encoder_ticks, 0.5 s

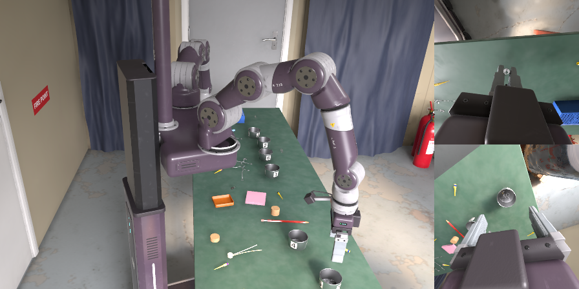R joints 55 45 14 100 1 20 -22, 289 -512 155, 1 -1 -100, -54 -84 0, 94. L joints 61 72 12 68 -2 28 89, 287 601 38, -1 1 -100, 53 85 0, 14. Torso joints 832. Base. Camera -340 -1193 882, 33 83 -44, 93 -36 2
2673,2558,2212,3187,2054,2276,1792,94,2739,2868,2189,2819,2026,2361,3064,14,832,0,0,2048

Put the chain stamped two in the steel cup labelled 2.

2673,2558,2212,3187,2056,2276,1791,94,2585,2745,2188,2887,1933,2430,3296,13,832,0,0,2048
